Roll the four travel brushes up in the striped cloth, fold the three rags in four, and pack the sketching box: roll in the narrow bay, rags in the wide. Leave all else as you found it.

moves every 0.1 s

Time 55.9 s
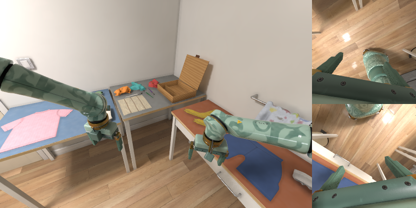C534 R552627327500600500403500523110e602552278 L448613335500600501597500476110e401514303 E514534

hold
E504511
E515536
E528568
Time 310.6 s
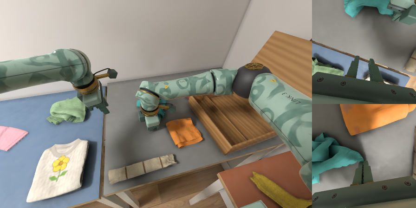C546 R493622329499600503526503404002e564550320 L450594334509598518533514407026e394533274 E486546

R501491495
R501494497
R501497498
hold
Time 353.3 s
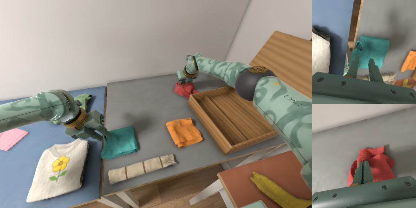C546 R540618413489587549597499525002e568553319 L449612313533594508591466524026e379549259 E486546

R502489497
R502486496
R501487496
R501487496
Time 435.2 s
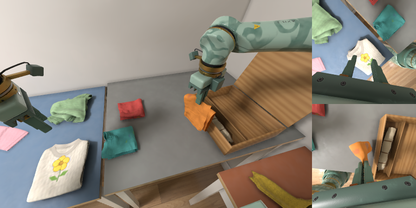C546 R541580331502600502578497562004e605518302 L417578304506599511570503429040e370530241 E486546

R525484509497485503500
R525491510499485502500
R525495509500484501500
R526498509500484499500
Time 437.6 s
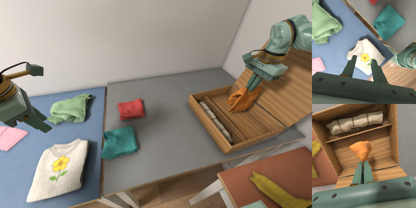C546 R599585353500600500469500595004e624529285 L417578304506599511570503429040e370530241 E486546

R504514500500497500500
R502517500
R501517500
R500511499
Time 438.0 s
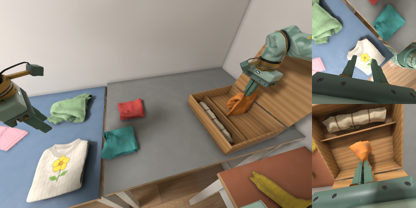C546 R600591353500600500468500595004e624531285 L417578304506599511570504429040e370530241 E486546

R500504499
hold
hold
hold
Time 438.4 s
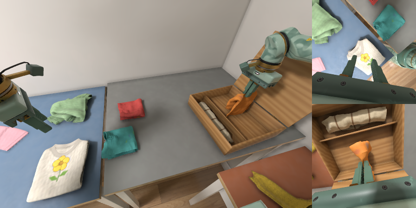C546 R599592353500600500468500595004e624532285 L417578304506599511570504429040e370530241 E486546

hold
hold
hold
hold
R501500495
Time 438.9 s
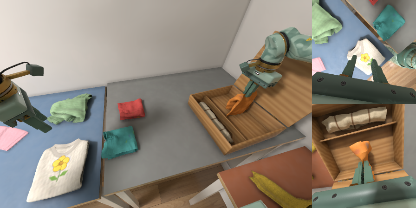C546 R599592353500600500468500595004e624532285 L417578304506599511570504429040e370530241 E486546

R503501490
R504503486
R505504485
R504506485501500500500
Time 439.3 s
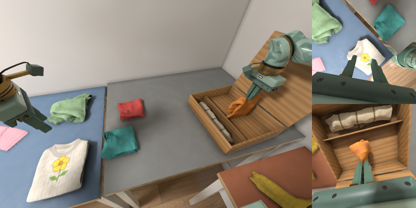C546 R601593348500600500468500595004e627534280 L417578304506599511570503429040e370530241 E486546

R504507486
R505510485501500501500
R505512484501500501500
R505514483502500500500
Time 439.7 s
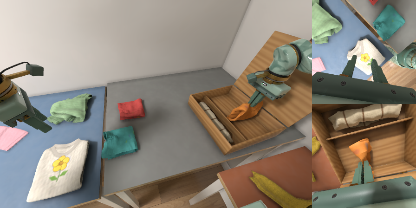C546 R603598342499600502469498595004e630538274 L417578304506599511570503429040e370530241 E486546

R505514484
R505515484501499501500
R505516484501499501500
R505517483502500501500
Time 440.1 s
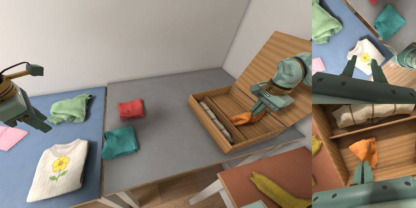C546 R605604335499600504468496595004e633542266 L417578304506599511570503429040e370530241 E486546

R505518484
R504518485502500500500
R504517486
R504515487
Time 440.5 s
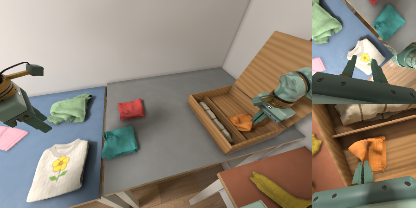C546 R607612329498600506469494595004e635546259 L417578304506599511570503429040e370530241 E486546

R503514489
R503514491
R503513491
R502512492
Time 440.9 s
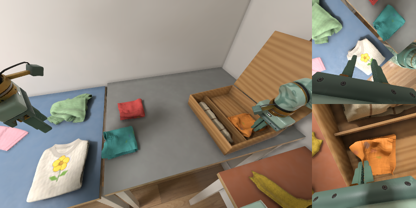C546 R608618325499600506469494595004e636547256 L417578304506599511570503429040e370530241 E486546

R501510494
R501506496
hold
R500500499
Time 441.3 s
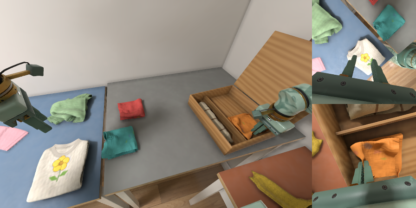C546 R609621324498600506469494595004e636547255 L417578304506599511570504429040e370530241 E486546

hold
R500500500500500500510
R500500500500500500507
R500499500500500500508
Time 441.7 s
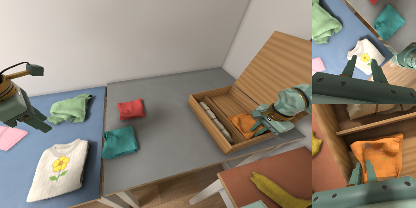C546 R609621324498600506469494595011e636547255 L417578304506599511570504429040e370530241 E486546

R500498500
R500497500501500500512
R500493500
R500487500
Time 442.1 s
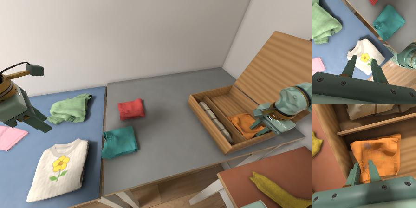C546 R608619324498600507469493595024e636548254 L417578304506599511570504429040e370530241 E486546

R500480500
R500476500499500500504
R499475501499501500500
R498476502498502500500
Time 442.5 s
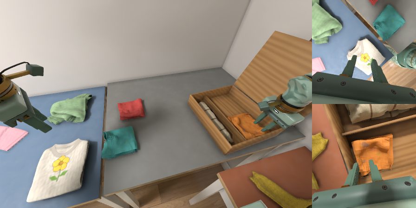C546 R608609324498600506470494595028e636547253 L417578304506599511570504429040e370530241 E486546

R497475504497502500500
R496475505498502499500
R497483503
R499493501499501500503
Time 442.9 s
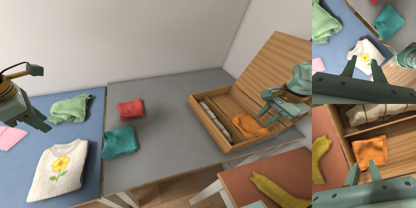C546 R607601325499600504472496596029e636545256 L417578304506599511570503429040e370530241 E486546

hold
hold
hold
hold
R487494503500505500500
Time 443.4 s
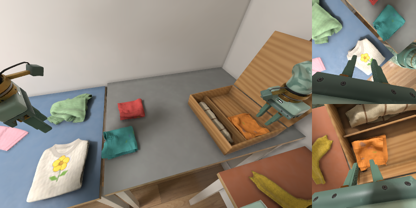C546 R607601326499600503472497596031e636545257 L417578304506599511570504429040e370530241 E486546

R474488506499509501500
R466484507499511501500
R465485507498512501503
R465487506498512501500
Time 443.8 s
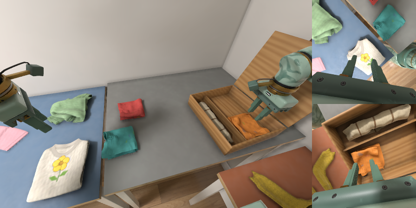C546 R595596328498600501487499599031e634542265 L417578304506599511570504429040e370530241 E486546

R465489505499512501500
R464492503499512502500
R463495502498512502504
R462498501498513502500
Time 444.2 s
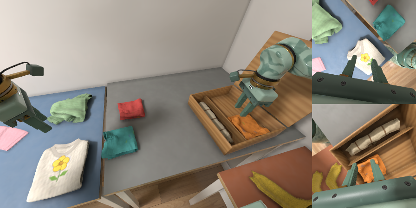C546 R580592330497600499504501600035e630538276 L417578304506599511570504429040e370530241 E486546

R461499500499514501500
R460500499499514502500e485491525
R458501499499514502500
R457502499499514502500
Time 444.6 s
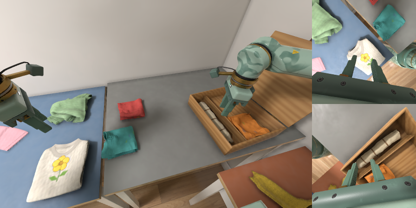C546 R563592330495600498524503597035e623534286 L417578304506599511570504429040e370530241 E486546

R456502498499514502503
R455502497499514502500
R455503497499514502500
R454504497499514502500
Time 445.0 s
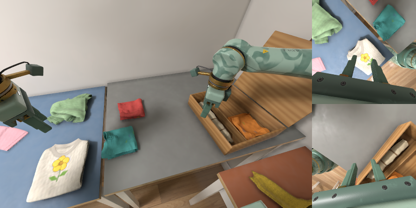C546 R544593329493600497543505590038e613533298 L417578304506599511570504429040e370530241 E486546

R455504496499514502500
R456504495498514502500
R456504495498515502500e468501522
R457505495499515501500
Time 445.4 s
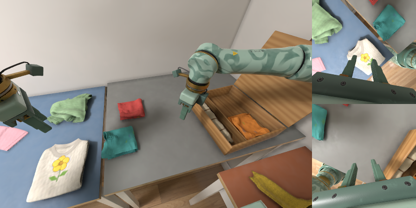C546 R526595327491599496560509579038e600534308 L417578304506599511570504429040e370530241 E486546

R459505494499514501503
R461505494499514502500
R463505494499514502500
R464506494499512501500
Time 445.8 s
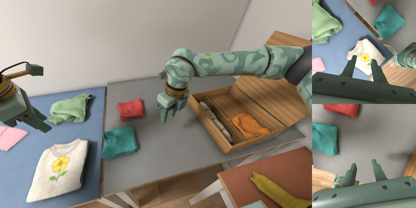C546 R509598325489599497575511565041e587537315 L417578304506599511570504429040e370530241 E486546

R465508493498510501500
R466510493498509501500
R467511493499508501500
R468512493499508501500
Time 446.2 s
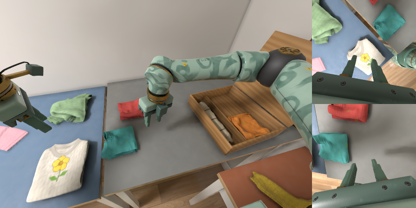C546 R495602322488599496583512554041e574541319 L417578304506599511570504429040e370529241 E486546

R469514492498509501500
R470515493498509501500
R471516493498509501500
R471517493499509501500
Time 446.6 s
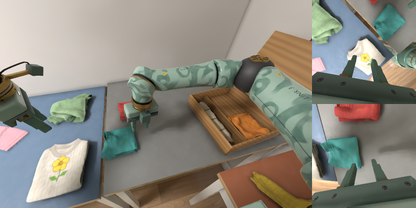C546 R482608319486599495590515542041e562547320 L417578304506599511570504429040e370530241 E486546

R474516493499508501500
R484510495
R494504498
R500500500
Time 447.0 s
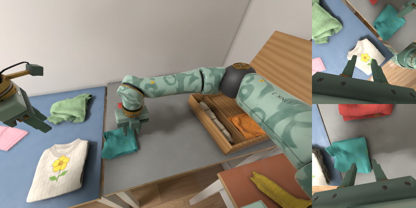C546 R474613318486599494592516535041e555551320 L417578304506599511570504429040e370529241 E486546

hold
hold
hold
R499508499
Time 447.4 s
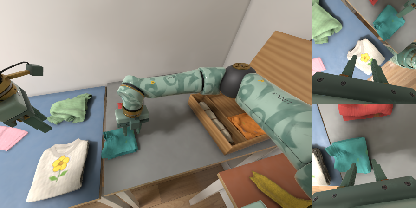C546 R474613318485599495592516536041e555551320 L417578304506599511570503429040e370530241 E486546

R498516499
R498519499
R499517499
R500516499
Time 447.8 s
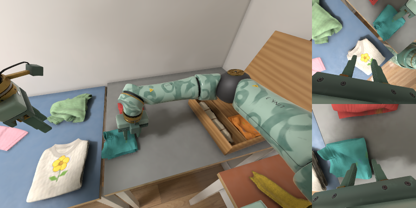C546 R474621318485599495592516536041e554555319 L417578304506599511570503429040e370530241 E486546

R501514499
R501510499
R500505500500501500493
R499502499500501501500
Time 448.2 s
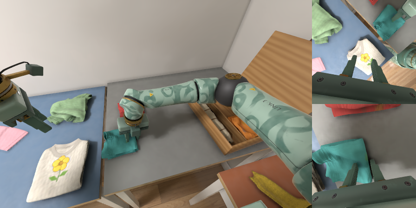C546 R474625318485599495592516535034e553557318 L417578304506599511570504429040e370530241 E486546

R498500499500500501495
R497500498499500502500
R496500498499500502494
R497500498499500502500
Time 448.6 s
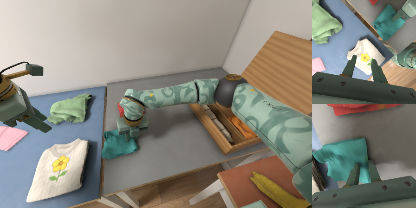C546 R472625317483598494592518535023e554558318 L417578304506599511570504429040e370530241 E486546

R497499498499500502494
R496499499499500502500
R497499499500500502494
R497500498500500502500
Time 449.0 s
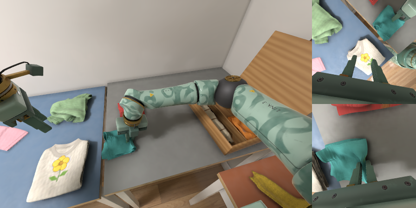C546 R471624317480598493591521535012e554559318 L417578304506599511570503429040e370530241 E486546

R497500498499500502494
R497500498499500501494
R497503499
R498503499
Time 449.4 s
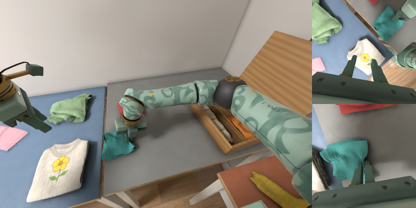C546 R470624316479597492591523534006e553560318 L417578304506599511570504429040e370530241 E486546

hold
hold
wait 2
R498496499
R497490498
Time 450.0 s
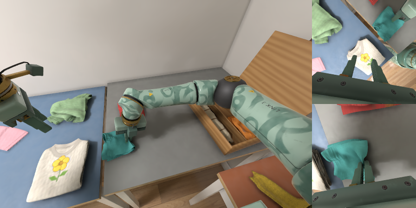C546 R469623316479597492591523534005e553559318 L417578304506599511570503429040e370530241 E486546

R496485498501500499500
R496482498501500498500
R496481498501500498500
R496481498501500498500
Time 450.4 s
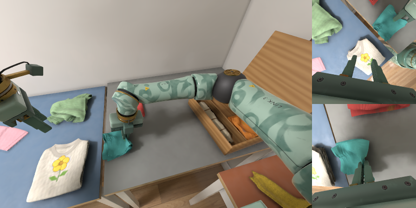C546 R468616315481598493592520535004e551555319 L417578304506599511570504429040e370530241 E486546

R496481498501500498500
R496482498501500498500
R498489499500500498500
hold
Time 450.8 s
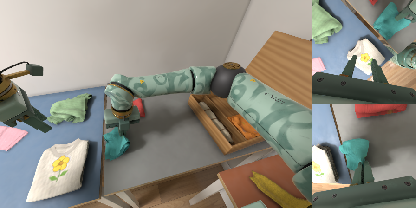C546 R466610315484599494592517535004e548550319 L417578304506599511570504429040e370530241 E486546

hold
hold
hold
R501487500501498499500
R502475500502497497500
